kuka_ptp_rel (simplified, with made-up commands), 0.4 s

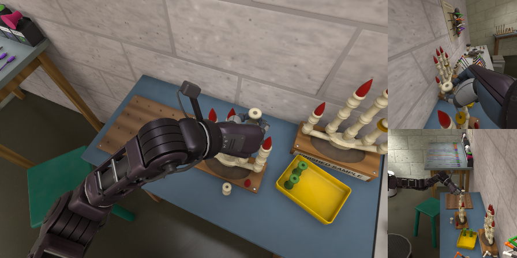R joints 69 2 50 94 -58 -66 61, 514 -558 278, 72 -40 -57, -49 -87 0, 5, tips 13 28 104, 13 52 105, 6 38 53, -8 35 48, -18 34 43. Torso joints 571. Base. Camera 270 -460 672, 51 4 -86, -6 -100 -8

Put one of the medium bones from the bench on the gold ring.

PTP_REL {A1 -1.09, A2 -0.20, A3 0.55, A4 0.18, A5 0.61, A6 0.74, A7 0.35}
GRIP(0.0)
